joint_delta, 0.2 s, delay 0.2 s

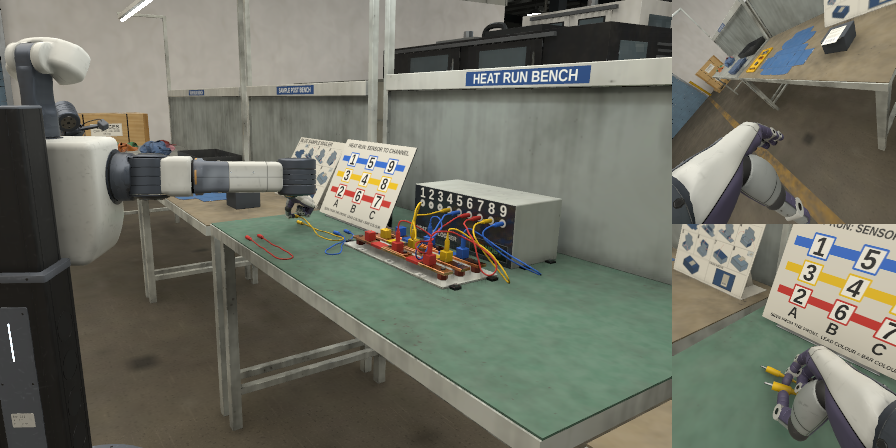R joints 80 80 -87 93 55 -50 87, 599 -531 851, 33 23 -92, 62 -78 2, 0, tips 17 35 106, 19 57 108, 6 44 65, -10 41 58, -21 40 52. L joints 88 36 -65 105 60 -97 60, 582 128 1003, 0 0 -100, -100 0 0, 96, tips 15 12 123, 21 -106 124, 4 -106 125, -13 -107 122, -28 -104 102. Torso joints 574. Base. Camera -1149 -610 1252, 97 -3 -23, -3 -100 0

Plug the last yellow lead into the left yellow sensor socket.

R535577527523493365234499t501502499i500498499m500500502r499501502l500501501 B500500500
